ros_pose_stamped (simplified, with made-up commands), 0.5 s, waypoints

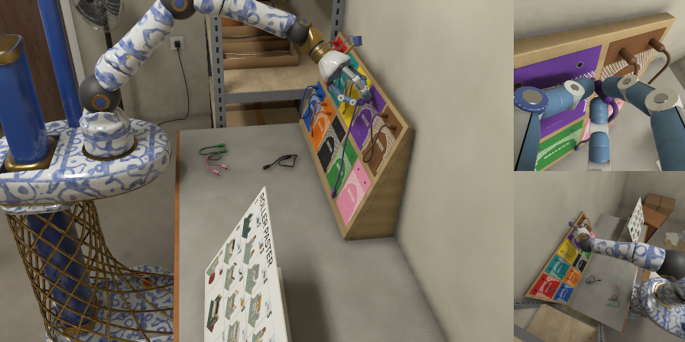R 759 -150 344, 58 -62 -52, -75 -66 -5, 10, tips 0 -14 147, 11 5 147, -11 6 148. Base. Camera 326 -1332 963, 10 81 -57, 99 -13 -1
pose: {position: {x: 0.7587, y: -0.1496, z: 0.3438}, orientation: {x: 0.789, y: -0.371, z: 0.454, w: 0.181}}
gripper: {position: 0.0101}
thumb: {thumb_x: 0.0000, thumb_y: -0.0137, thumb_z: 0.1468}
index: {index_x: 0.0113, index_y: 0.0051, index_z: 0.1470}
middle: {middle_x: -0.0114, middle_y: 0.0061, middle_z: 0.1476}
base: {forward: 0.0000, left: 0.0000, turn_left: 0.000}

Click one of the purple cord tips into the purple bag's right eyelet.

pose: {position: {x: 0.7593, y: -0.1484, z: 0.3434}, orientation: {x: 0.789, y: -0.370, z: 0.456, w: 0.180}}
gripper: {position: 0.0000}
thumb: {thumb_x: 0.0000, thumb_y: -0.0131, thumb_z: 0.1467}
index: {index_x: 0.0025, index_y: 0.0045, index_z: 0.1443}
middle: {middle_x: -0.0033, middle_y: 0.0054, middle_z: 0.1444}
base: {forward: 0.0000, left: -0.0002, turn_left: 0.000}
